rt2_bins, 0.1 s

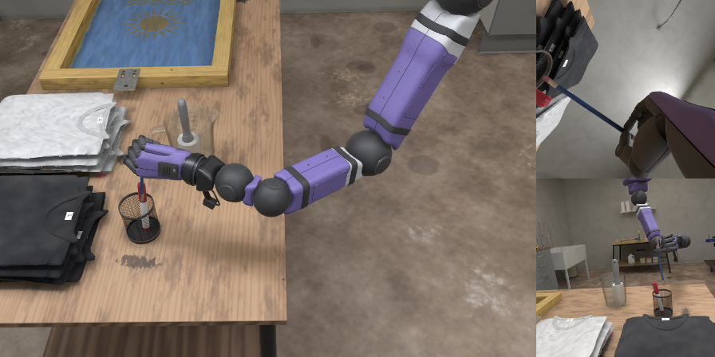R 624 -173 1119, 10 -99 -8, 97 8 22, 0, tips 18 39 103, 19 54 103, 7 33 77, -8 30 70, -18 30 62. Base. Camera 723 707 1879, -28 -64 -72, -90 43 -3

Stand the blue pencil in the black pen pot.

0 129 128 123 128 128 128 255 128 128 128 128 128 128 128 128 128 128 128 128 128 128 128 128 128 128
